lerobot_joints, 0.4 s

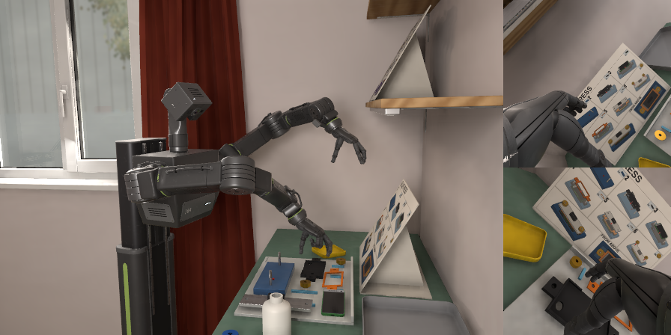R joints 99 0 -113 95 57 -64 96, 491 120 59, 0 0 -100, 97 23 0, 75, tips 13 -5 104, 20 83 105, 5 83 105, -9 34 56, -18 33 50. L joints 139 52 -119 95 96 -70 40, 559 270 344, 0 0 -100, -100 0 0, 81, tips 13 10 103, 18 -89 104, 3 -90 105, -11 -90 102, -24 -88 86. Torso joints 672. Base. Camera 939 -1207 527, -45 88 -13, 89 45 -2
{"right_j1.pos": 99.4, "right_j2.pos": 0.1, "right_j3.pos": -113.4, "right_j4.pos": 95.3, "right_j5.pos": 56.9, "right_j6.pos": -64.2, "right_j7.pos": 96.2, "right_grip.pos": 93, "right_thumb_x.pos": 12.6, "right_thumb_y.pos": -4.6, "right_thumb_z.pos": 104.4, "right_index_x.pos": 20.0, "right_index_y.pos": 83.3, "right_index_z.pos": 105.5, "right_middle_x.pos": 5.0, "right_middle_y.pos": 83.1, "right_middle_z.pos": 105.3, "right_ring_x.pos": -8.5, "right_ring_y.pos": 33.9, "right_ring_z.pos": 55.5, "right_little_x.pos": -18.0, "right_little_y.pos": 32.7, "right_little_z.pos": 50.0, "left_j1.pos": 139.1, "left_j2.pos": 51.9, "left_j3.pos": -119.0, "left_j4.pos": 95.1, "left_j5.pos": 96.0, "left_j6.pos": -70.1, "left_j7.pos": 40.2, "left_grip.pos": 100, "left_thumb_x.pos": 12.7, "left_thumb_y.pos": 10.4, "left_thumb_z.pos": 103.3, "left_index_x.pos": 17.7, "left_index_y.pos": -89.1, "left_index_z.pos": 104.2, "left_middle_x.pos": 3.3, "left_middle_y.pos": -89.6, "left_middle_z.pos": 105.2, "left_ring_x.pos": -10.5, "left_ring_y.pos": -90.1, "left_ring_z.pos": 102.1, "left_little_x.pos": -23.7, "left_little_y.pos": -87.9, "left_little_z.pos": 85.7, "t1.pos": 672.4, "forward.pos": 0.0, "left.pos": 0.0, "turn_left.pos": 0.0}

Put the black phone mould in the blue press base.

{"right_j1.pos": 98.7, "right_j2.pos": -0.4, "right_j3.pos": -114.9, "right_j4.pos": 94.9, "right_j5.pos": 55.6, "right_j6.pos": -63.2, "right_j7.pos": 97.5, "right_grip.pos": 95, "right_thumb_x.pos": 12.6, "right_thumb_y.pos": -5.5, "right_thumb_z.pos": 104.3, "right_index_x.pos": 20.1, "right_index_y.pos": 83.9, "right_index_z.pos": 105.3, "right_middle_x.pos": 5.0, "right_middle_y.pos": 83.9, "right_middle_z.pos": 105.3, "right_ring_x.pos": -7.9, "right_ring_y.pos": 33.9, "right_ring_z.pos": 55.7, "right_little_x.pos": -17.6, "right_little_y.pos": 32.5, "right_little_z.pos": 49.8, "left_j1.pos": 139.1, "left_j2.pos": 51.9, "left_j3.pos": -119.0, "left_j4.pos": 95.1, "left_j5.pos": 96.0, "left_j6.pos": -70.1, "left_j7.pos": 40.2, "left_grip.pos": 100, "left_thumb_x.pos": 12.6, "left_thumb_y.pos": 10.4, "left_thumb_z.pos": 103.3, "left_index_x.pos": 17.7, "left_index_y.pos": -89.1, "left_index_z.pos": 104.2, "left_middle_x.pos": 3.3, "left_middle_y.pos": -89.6, "left_middle_z.pos": 105.2, "left_ring_x.pos": -10.5, "left_ring_y.pos": -90.1, "left_ring_z.pos": 102.1, "left_little_x.pos": -23.7, "left_little_y.pos": -87.9, "left_little_z.pos": 85.7, "t1.pos": 672.7, "forward.pos": 0.0, "left.pos": 0.0, "turn_left.pos": 0.0}
